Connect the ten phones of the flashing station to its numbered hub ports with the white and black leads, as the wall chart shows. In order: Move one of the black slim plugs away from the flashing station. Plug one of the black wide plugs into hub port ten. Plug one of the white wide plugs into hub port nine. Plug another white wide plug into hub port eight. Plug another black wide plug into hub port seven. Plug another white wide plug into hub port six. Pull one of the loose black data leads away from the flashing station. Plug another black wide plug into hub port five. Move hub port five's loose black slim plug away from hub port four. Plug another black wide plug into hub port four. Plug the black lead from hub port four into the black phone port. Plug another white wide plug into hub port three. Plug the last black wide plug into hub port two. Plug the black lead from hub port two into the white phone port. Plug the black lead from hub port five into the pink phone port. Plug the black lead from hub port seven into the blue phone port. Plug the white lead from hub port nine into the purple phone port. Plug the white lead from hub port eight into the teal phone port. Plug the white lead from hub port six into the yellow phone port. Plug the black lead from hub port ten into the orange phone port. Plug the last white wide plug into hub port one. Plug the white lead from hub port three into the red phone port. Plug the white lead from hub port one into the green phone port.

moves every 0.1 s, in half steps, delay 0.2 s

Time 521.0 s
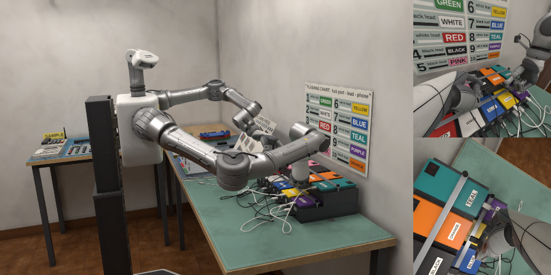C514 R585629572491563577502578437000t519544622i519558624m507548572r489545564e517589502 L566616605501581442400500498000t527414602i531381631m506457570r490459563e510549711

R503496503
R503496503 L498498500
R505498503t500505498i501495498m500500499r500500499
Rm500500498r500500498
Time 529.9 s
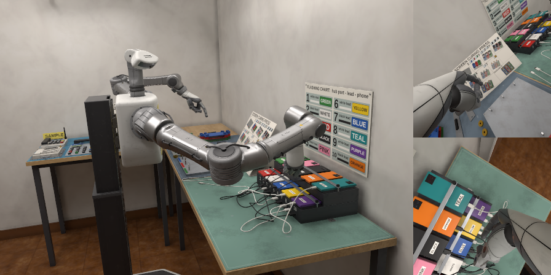C514 R577612566491560580501580440007t517534622i518567624m507547580r489543572e512581495 L479588738500600500400500499000t527414602i531381631m506457570r490459563e370540757

B488511499
B479521500
B476525501
B480521501
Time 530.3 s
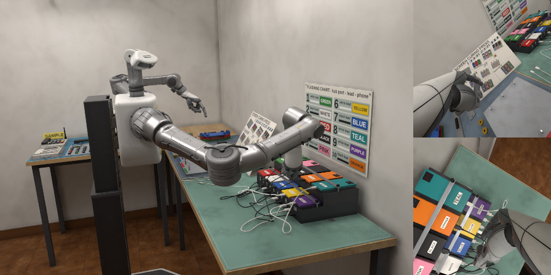C514 R576612566490560580501580440007t517534622i518567624m507547580r489543572e509581496 L478588738499600500400499499000t527414602i531381631m506457570r490459563e367540759

L500500502 B489511500
R511510493
hold
hold
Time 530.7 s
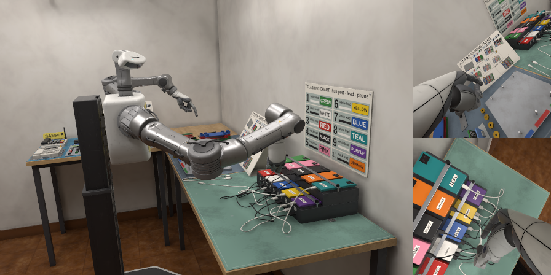C514 R563610574491560579502580440007t517534622i518567624m507547580r489543572e499581502 L465588747501600499400501499000t527414602i531381631m506457570r490459563e357540765

hold
hold
hold
hold
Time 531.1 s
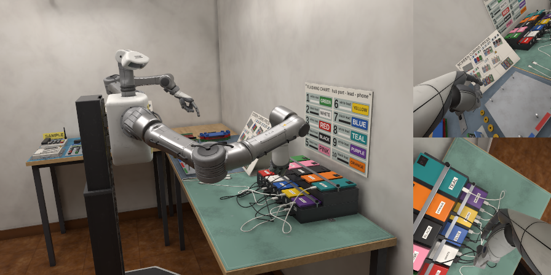C514 R566612572491560580501580440007t517534622i518567624m507547580r489543572e499581502 L467588744500600500400500499000t527414602i531381631m506457570r490459563e358540765

hold
hold
R487500515496500499500
R475504535489502498500
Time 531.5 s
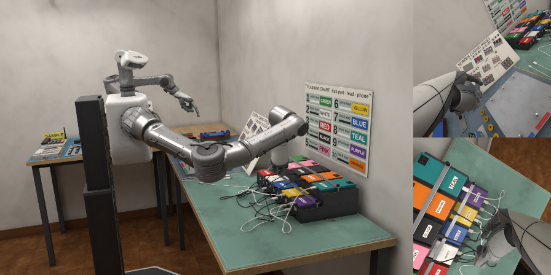C514 R565612573491560580501580440007t517534622i518567624m507547580r489543572e499582502 L467588745500600500400500499000t527414602i531381631m506457570r490459563e358540765

R460510567481504496500
R446516595472506494500e543492541
R435522616466506494500e561470560
R427524626464504494500e579448584
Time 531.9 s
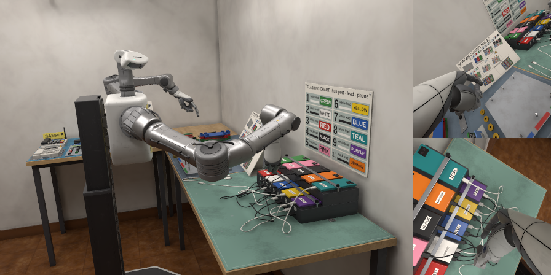C514 R559614583494568573501573432007t517534622i518567624m507547580r489543572e502582504 L467588745500600500400500499000t527414602i531381631m506457570r490459563e358540765

R424524629463504492500e587442609
R424524629463504492500e591428641
R424522629461504493500e587416675
R426524629461504493500e570412701 Le504498501
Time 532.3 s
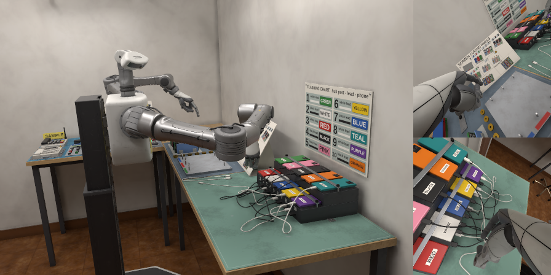C514 R546620606500584555502555416007t517534622i518567624m507547580r489543572e517573521 L467588745500600500400500499000t527414602i531381631m506457570r490459563e358540765

R426526629461502493500e544416722
R425528627463502492500e514432731
R426530622465502492500e484458728
R428540614468500493500e458480713
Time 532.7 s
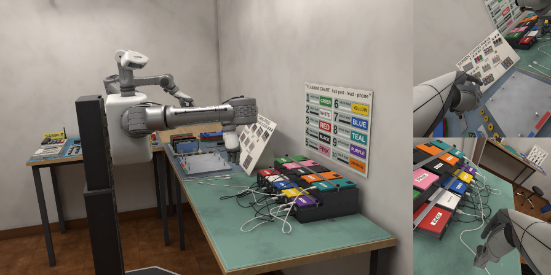C514 R530627633507596528502528404007t517534622i518567624m507547580r489543572e532554564 L467588745500600500400500499000t527414602i531381631m506457570r490459563e358540765

R434558587478500495500e451510668
R446568560489500496500e460542610
R462560532e475546561
R477542514e488534528
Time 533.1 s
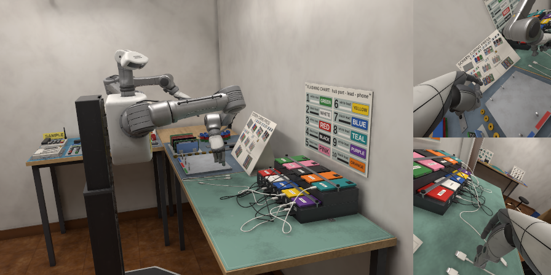C514 R514638658514599503502503400007t517534622i518567624m507547580r489543572e525549608 L466588746500600500400500499000t527414602i531381631m506457570r490459563e358540765

R488520503
hold
R498498499500500500500
hold
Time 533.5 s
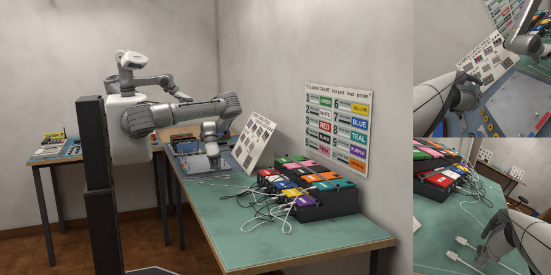C514 R510646661514599503502502400007t517534622i518567624m507547580r489543572e521557617 L467588745500600500400500499000t527414602i531381631m506457570r490459563e358540765

hold
hold
hold
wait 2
R500498500
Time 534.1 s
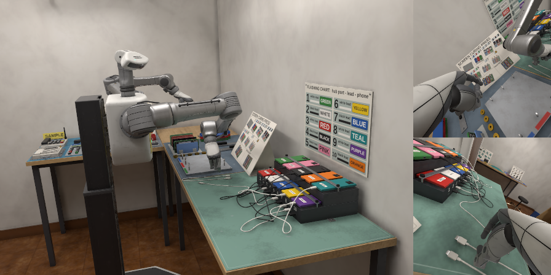C514 R510646662514599502502502400007t517534622i518567624m507547580r489543572e521557617 L467588745500600500400500499000t527414602i531381631m506457570r490459563e358540765

hold
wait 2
R509512496506506501500
R521526495512514499500
R525540494514516499500
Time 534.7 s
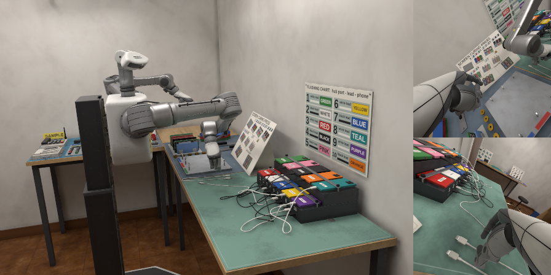C514 R510646662514599502502502400007t517534622i518567624m507547580r489543572e521557617 L467588745500600500400500499000t527414602i531381631m506457570r490459563e358540765

R524548496514514499500
R512538497508510500500
R501520498
R498508499
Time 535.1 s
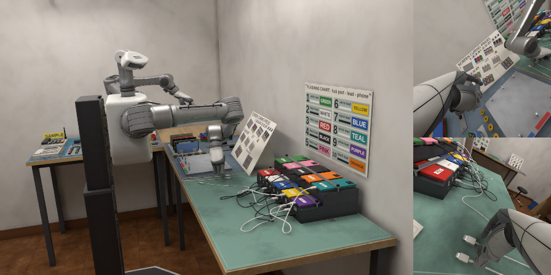C514 R515655662515598510491511401007t517534622i518567624m507547580r489543572e524562612 L467588745500600500400500499000t527414602i531381631m506457570r490459563e358540765

hold
hold
Ri500501501
Rt500501500i500500501
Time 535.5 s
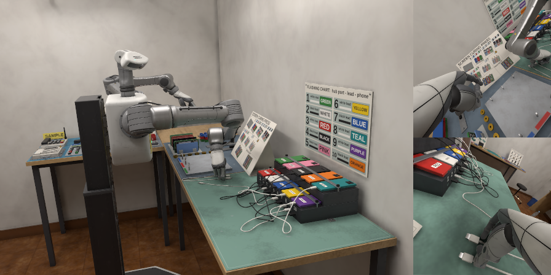C514 R515657662515598510489512401007t517534622i519566623m507547580r489543572e524564612 L467588745500600500400500499000t527414602i531381631m506457570r490459563e358540765

Rt501504500i500497501
hold
R500502498t501504500i500497501
Rt500504500i500496501
Rt500504500
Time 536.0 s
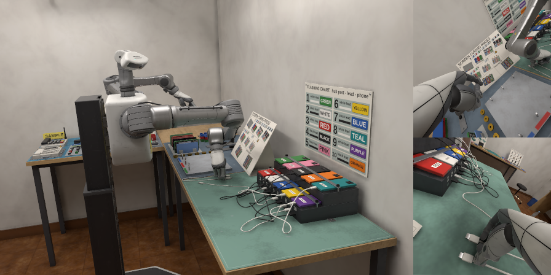C514 R515657662515598510489512401003t517537622i519564623m507547580r489543572e524564612 L467588745500600500400500499000t527414602i531381631m506457570r490459563e358540765

Rt500504500i500496501
Rt501504501i501496501
Rt501504500
Rt500502500i500499500
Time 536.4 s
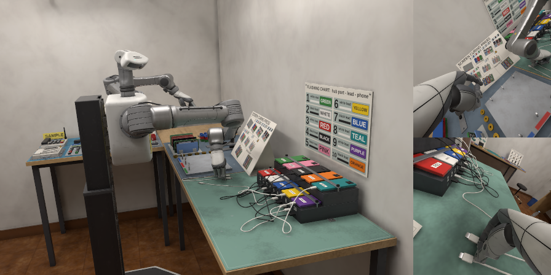C514 R515657662515598510489512401000t518541622i519559623m507547580r489543572e524565612 L467588745500600500400500499000t527414602i531381631m506457570r490459563e358540765

Rt500506498i500495498m500500499r500500498
Rm500500496r500500497
Rt501506498r500500497
Ri501495498m500500497r500500497
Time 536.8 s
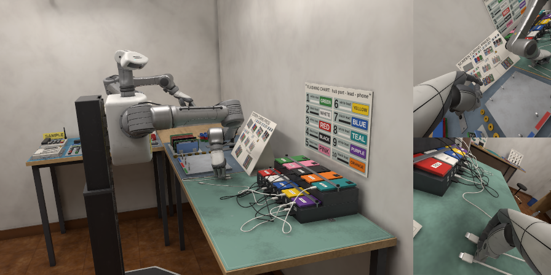C514 R515657662515598511489512401000t518543623i519558623m507547579r489543570e524565612 L467588745500600500400500499000t527414602i531381631m506457570r490459563e358540765

Rm500500497r500500497
Rm500500497r500501497
R500500498
R500492498
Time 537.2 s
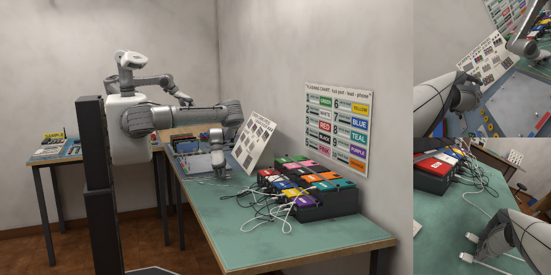C514 R515657662515598511489512401000t518543623i520558623m507548575r489543566e524565612 L467588745500600500400500499000t527414602i531381631m506457570r490459563e358540765

R500480498
R501462498
R511450493500498500500t501506497i501494497m500500499r500501499
R542452480500490500500t501507497i501493497m500500498r500501498
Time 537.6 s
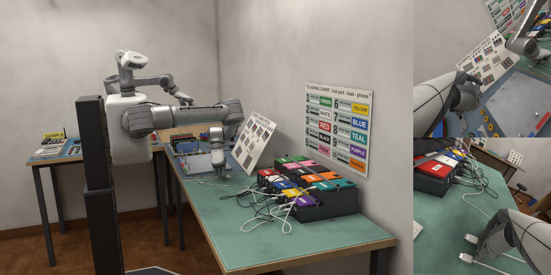C514 R516655662515598511490512401000t518543623i520557624m507547573r489544565e524563612 L467588745500600500400500499000t527414602i531381631m506457570r490459563e358540765

R575464462500484500500t501508497m500500497r500501497
R580480428498480500500
R560492399498478499500t501507497i501494497m500501497r500501498
R534498383500478498500t501508497i501493497r500501498
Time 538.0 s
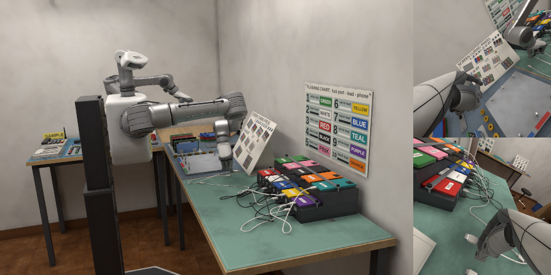C514 R527646656514598512498512401000t518543623i519557624m507548571r489545563e527556605 L467588745500600500400500499000t527414602i531381631m506457570r490459563e358540765

R519502380498478500500i502492496
R530514409498484500500t501509496
R548528443498490500500t501510496m500500499
R550530478t501508496
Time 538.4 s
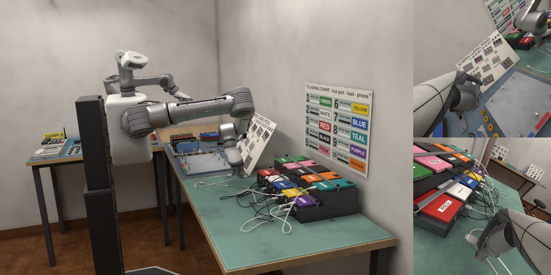C514 R535646632512598513514512402000t518543623i520557624m507549568r489546561e531549584 L467588745500600500400500499000t527414602i531381631m506457570r490459563e358540765

R538522497t501509496
R519510502500500498500t501509496i501491495
Rt501508497i500492496
Rt501507497i500493497
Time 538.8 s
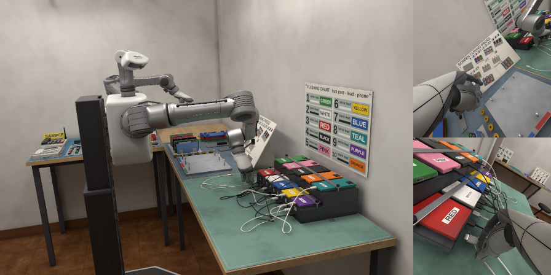C514 R544652628511599513517511402000t518544623i521557624m507548568r489546560e532552578 L467588745500600500400500499000t527414602i531381631m506457570r490459563e358540765

Rt500505498i500496498m500500501r500500501
Rm500500503r500499502
Rm500499503
Rm500499503r500499502
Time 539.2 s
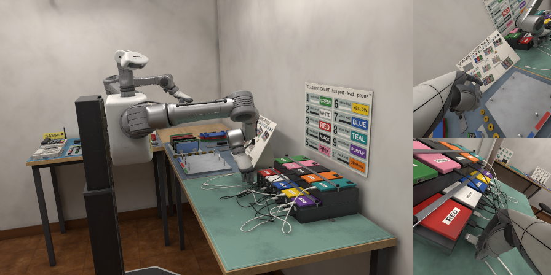C514 R545652628512598513518511402000t518543623i519557624m507548568r489546561e532552578 L467588745500600500400500499000t527414602i531381631m506457570r490459563e358540765

hold
R500498498502498500500
R503498497510494500500
R507500496519492502500
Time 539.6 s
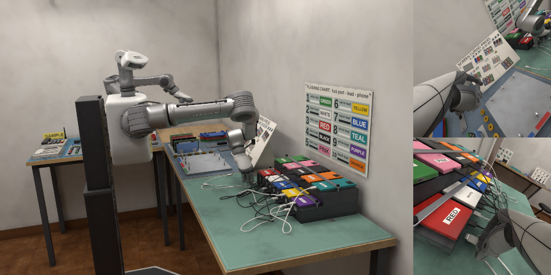C514 R545652628512598513518511402000t518543623i519557624m507547571r489545563e532552578 L467588745500600500400500499000t527414602i531381631m506457570r490459563e358540765

R507500494
R507498496504498501500
R507498503
R507498503
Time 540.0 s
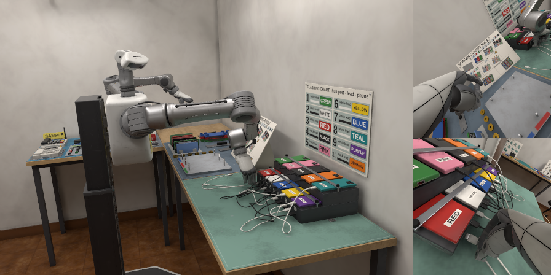C514 R546652628510597522521519404000t518543623i519557624m507547571r489545563e532552573 L467588745500600500400500499000t527414602i531381631m506457570r490459563e358540765

R506498501
R508498498t501506498i501495498m500500501r500500501
Rt501507497i501494497m500501500
Ri501493497m500501499r500500499
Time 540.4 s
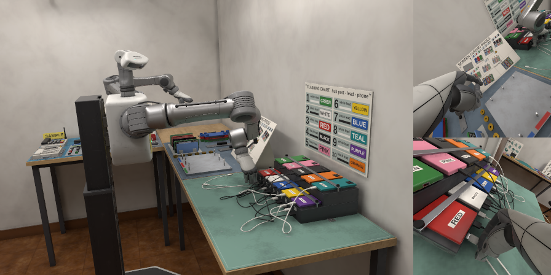C514 R547652629510597522522519404000t518543623i519557624m507547571r489545563e532552573 L467588745500600500400500499000t527414602i531381631m506457570r490459563e358540765

Rt501508496i502492496m500501498r500501498
Rt501509496m500501498r500501497
Rt501510496i502491495m500500498
Rt501510496m500500498
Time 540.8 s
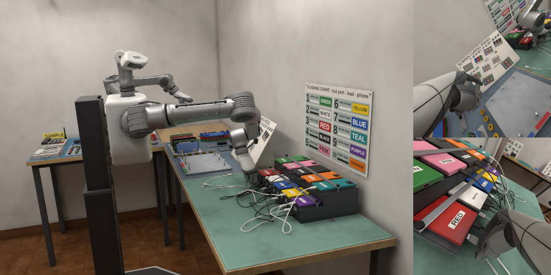C514 R548652629510597522522520404000t518543623i519557624m507548570r489545563e532552573 L467588745500600500400500499000t527414602i531381631m506457570r490459563e358540765

Rt501509496
Rt501509496
R504498501
R509498502
R515498501
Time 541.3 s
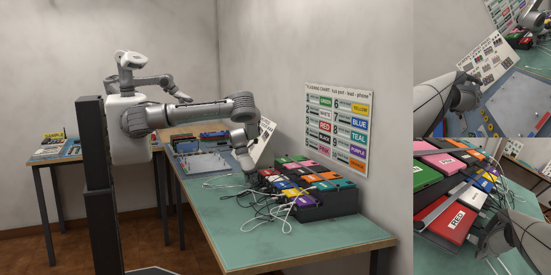C514 R548652629510597522522520404000t518544623i520557624m507548568r489546561e532552573 L467588745500600500400500499000t527414602i531381631m506457570r490459563e358540765

R517500502
R517500502
R517500502501500498500
hold
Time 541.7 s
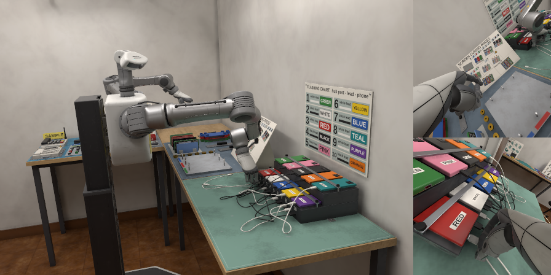C514 R548652629509597522522519404000t518544623i520557624m507548568r489546561e532552573 L466588745500600500400500499000t527414602i531381631m506457570r490459563e358540765

R506498499
R501500498
R497500497
R493500496
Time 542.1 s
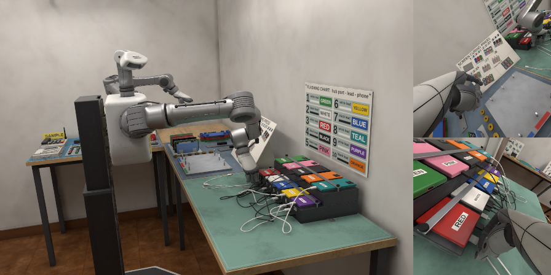C514 R549652629510597523522520404000t518544623i520557624m507548568r489546561e532552573 L466588745500600500400500499000t527414602i531381631m506457570r490459563e358540765

hold
Rt501509497r500501499
Rt501509496
R495498497t501509496
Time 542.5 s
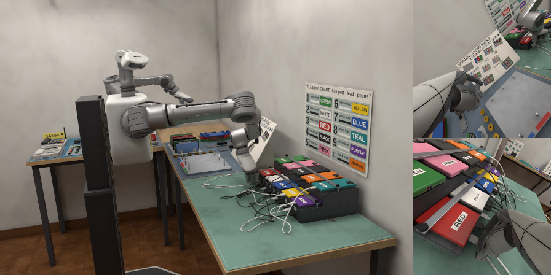C514 R549652629511597523522520404000t518544623i520557624m507548568r489546561e532552573 L467588745500600500400500499000t527414602i531381631m506457570r490459563e358540765

Rt501509496
Rt501509496
R498498499
hold
hold
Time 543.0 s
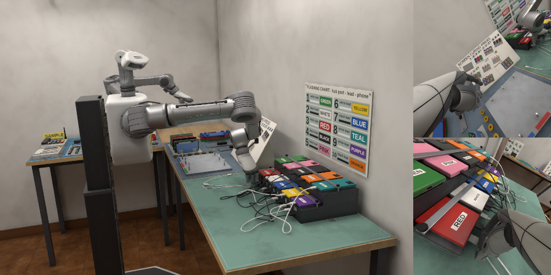C514 R549652629511597523522520404000t518544623i520557624m507548568r489547560e532552573 L467588745500600500400500499000t527414602i531381631m506457570r490459563e358540764

hold
R500498498
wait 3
Rt501509496
Rt501507497i501493496m500500501r500499501
Rt500500498i500500498m500499506r500498505
Rt499493499i499507499m499501508r500496508
Rt498491500i498509500m499499510r500498507
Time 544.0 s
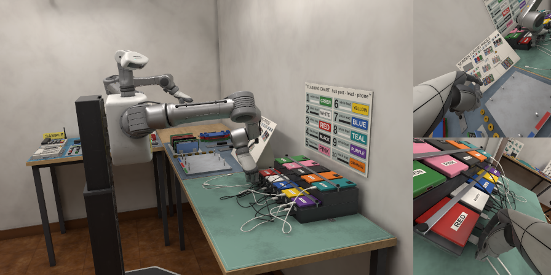C514 R549652629510597522522520404000t518544623i520557624m507548568r489547561e532552573 L467588745500600500400500499000t527414602i531381631m506457570r490459563e358540765

Rt498491501i498510501m500498505r500499506
Rt499496500i499505500m500499504r500500504
Ri500502500m500500502
hold
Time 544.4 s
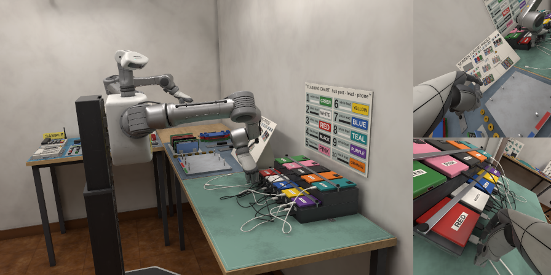C514 R549652629510597522522520404005t517535622i518566624m507546578r489544569e532552573 L467588745500600500400500499000t527414602i531381631m506457570r490459563e358540765

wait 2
R495494497
R493486497
R491466496
R488438495
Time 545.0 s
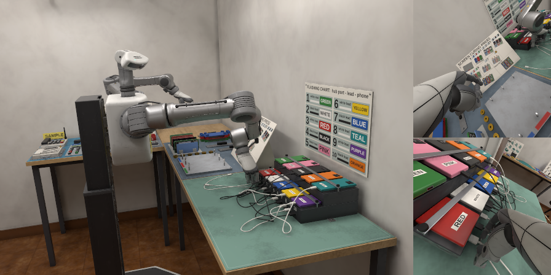C514 R549652629510597522522520404006t517535622i519567624m507547580r489543571e532551573 L467588745500600500400500499000t527414602i531381631m506457570r490459563e358540765

R481422496498488500500
R469418499498468500500
R462438503496442499500
R456470506493420497500
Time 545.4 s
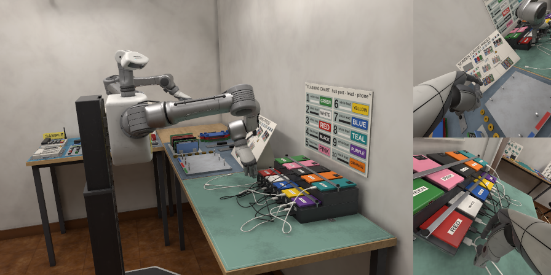C514 R546640629510597522525519405006t517535622i519567624m507547580r489543571e531543570 L467588745500600500400500499000t527414602i531381631m506457570r490459563e358540764

R453494509495410497500
R451498510495406497500e490470486
R451498510497404495500
R450498508499406494500
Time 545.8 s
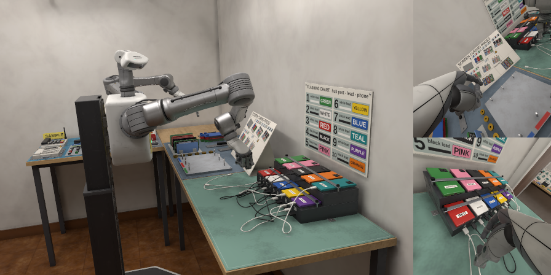C514 R538632630501598522565516426006t517535622i519567624m507547580r489543571e529534566 L467588745500600500400500499000t527414602i531381631m506457570r490459563e358540765

R448498508499406494500
R449498510501406494500e488480468
R449500510503406493500e487478470
R451498510503406495500
